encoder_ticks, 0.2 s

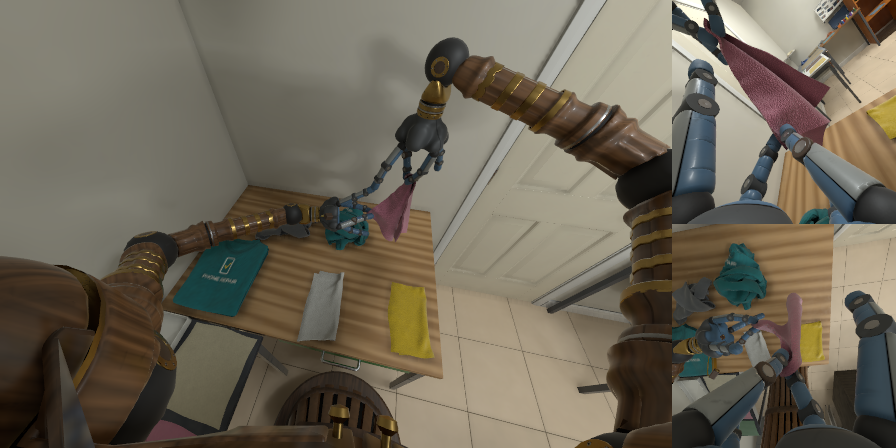R joints 33 94 -77 96 97 -101 -152, 694 -97 1257, -1 3 -100, -81 -58 -1, 0, tips 0 -4 181, 115 0 177, -8 12 181, -116 0 177. L joints 55 62 -107 93 -10 37 154, 694 2 1066, 17 -98 0, -98 -17 -3, 0, tips 0 5 181, 126 0 173, 0 -14 183, -115 0 177. Torso joints 431. Base. Head 11 49. Camera 115 16 1672, 64 12 -76, 18 -98 0
2424,3119,1171,3141,3147,901,323,0,0,-4,181,115,0,177,-8,12,181,-116,0,177,2672,2758,828,3102,1933,2465,3805,0,0,5,181,126,0,173,0,-14,183,-115,0,177,431,0,0,2048,2168,2605

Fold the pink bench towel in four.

2451,3104,1175,3152,3143,918,353,0,0,10,174,116,0,177,0,-10,168,-116,0,177,2688,2814,791,3184,1964,2327,3781,0,0,-11,173,128,0,172,0,10,168,-116,0,176,432,0,0,2048,2168,2605
